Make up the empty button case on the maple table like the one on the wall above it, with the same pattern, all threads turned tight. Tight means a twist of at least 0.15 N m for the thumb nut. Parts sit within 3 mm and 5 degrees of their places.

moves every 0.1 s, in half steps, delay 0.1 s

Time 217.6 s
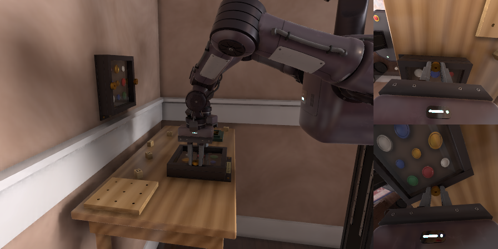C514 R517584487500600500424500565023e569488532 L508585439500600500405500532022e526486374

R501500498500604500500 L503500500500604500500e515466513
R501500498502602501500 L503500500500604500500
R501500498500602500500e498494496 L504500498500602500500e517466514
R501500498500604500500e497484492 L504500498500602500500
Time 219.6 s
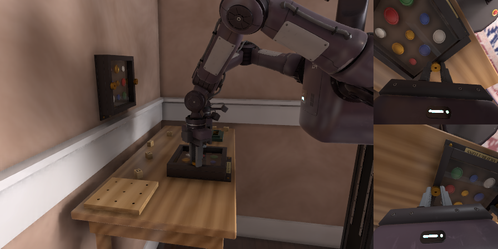C514 R517585487500600500508500400023e569493534 L508585439500600500545500410022e532474380

R503500497500560500500 L501500498500560500500
R503500497500520500500
hold
hold
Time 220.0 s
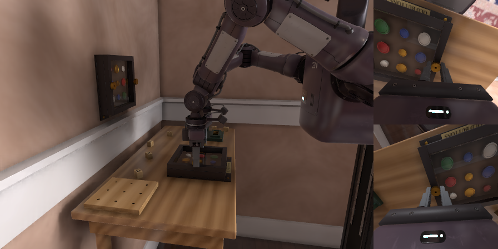C514 R517585487500600500462500407023e569495534 L508585439501600500500500400022e535470383

hold
R503500497500500500510 L501500498500500500510
hold
hold
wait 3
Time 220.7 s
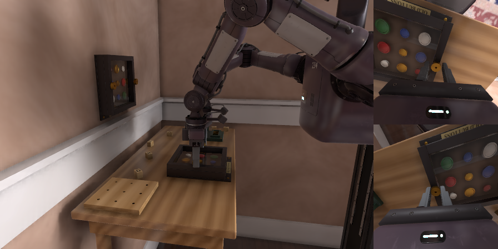C514 R517585487500600500462500407031e569495534 L508585439501600500500500400032e535470383

R500502500500492500500 L503502497500492500500
R500502500500456500500 L501502498500456500500
R501502498500418500500e500482494 L501502498500418500500
R503502497500400500500 L500502497500400500500
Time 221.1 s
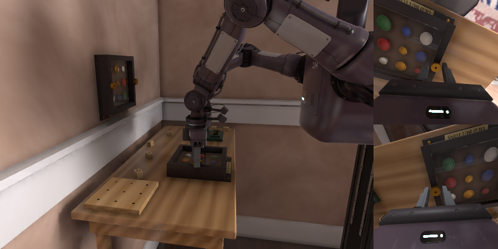C514 R517585487500600500476500403033e569494534 L508585439501600500514500401032e534471382

R501500498500398500500e498478490 L500502497499396502500
R501500498500396500500 L503502497499396502500
R501500498502396501500e499474489 L501502498502398501500
R501500498502396501500 L501500498502398501500
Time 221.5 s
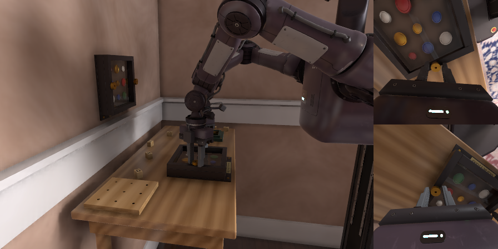C514 R517585487500600499550499413033e569491533 L508585439500600500579500439032e530477378

R501500498500396500500 L503500497500396500500
R501500498500398500500e499476489 L501502498500396500500
R501502498500398500500 L501502498500398500500
R501500498500396500500 L501502498500398500500
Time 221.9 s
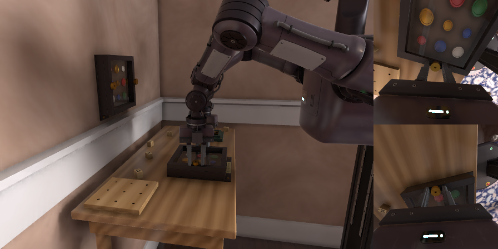C514 R517585487500600500596500474033e569487531 L508585439500600500599500513032e527484374

R501502498500396500500e500494497 L501502498500396500500
R501502498500396500500 L503502497500396500500
R501502498500398500500e500494497 L501502498500398500500e495514493
R501500498500398503500 L501500498500398500500e502494501
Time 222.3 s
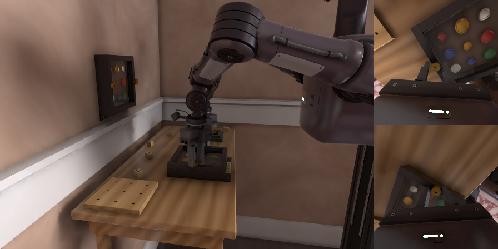C514 R517585487501600500587500550033e569485530 L508585439500600500561500579032e525490372

R501500498500396503500e503490497 L501500498500396500500
R501500498500396500500e499502502 L503500500500396500500e502498501
R501502498501396498500 L501502498500396500500e502494501
R501502498500396500500e500492497 L500502497500398500500e503492503
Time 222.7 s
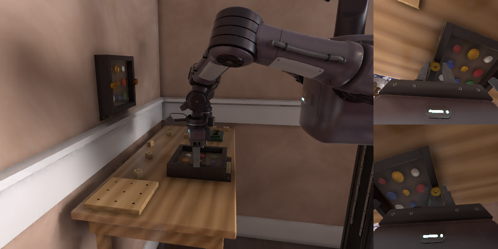C514 R517584487500600500526500597033e569485530 L508584439500600500487500599032e524491371

R503500497500396500500e502500501 L503502497500398500500e502496501
R503500500500398500500 L503500497500396500500e502494501
R501500498500398500500e502500501 L501502498500396500500e500496500
R501500498500396500500 L501502498500396500500e502494501
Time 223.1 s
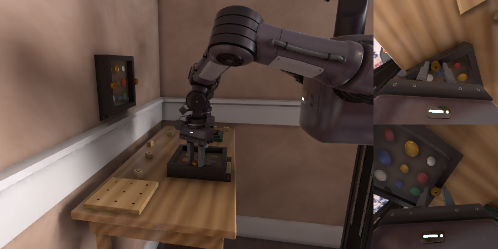C514 R517585487500600500450500587033e569484530 L508584439500600500421500562032e524491371

R501502498500396500500e500494497 L501502498500396500500e502494501
R501500498500396500500e500500500 L501500498500396500500e503492503
R503502497500396500500 L501500498500398500500e502496501
R501502498500396500500 L503500500500398500500e500500500
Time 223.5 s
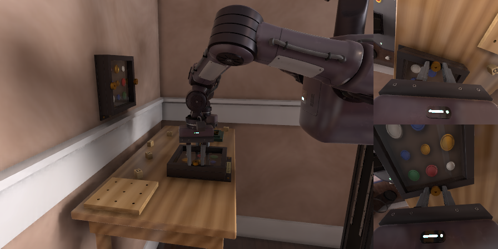C514 R517584487500600500403500526033e569485530 L508585439500600500401500487032e524491372

R501500498500404500500 L501502498500404500500e502494501
R501502498500440500500 L501502496500440500500
L501502498500478500500
hold
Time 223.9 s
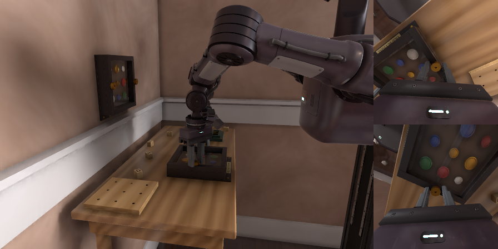C514 R517584487500600500407500462033e569482529 L508584439500600500428500431032e524491372

hold
R503500500500500500468 L503500497500502500468
hold
hold
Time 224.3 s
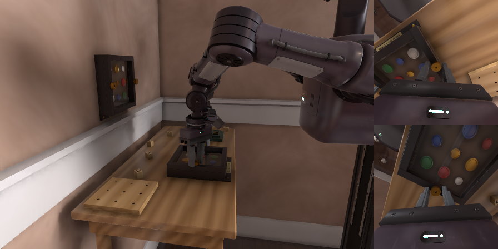C514 R517584487500600500408500461033e569482529 L508584439500600500429500429032e524491372

hold
hold
hold
R501502498500508500500 L503502500500506500500
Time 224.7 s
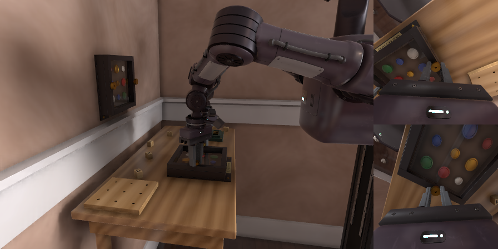C514 R517584487500600500408500461023e569482529 L508584439500600500429500430023e524491372

R501502498500544500500 L503502500502544501500
R501502498500582500500 L503502500502582501500e509470508
R501502498500600500500 L503502500500600500500
R501502498500602500500 L503502500500604500500
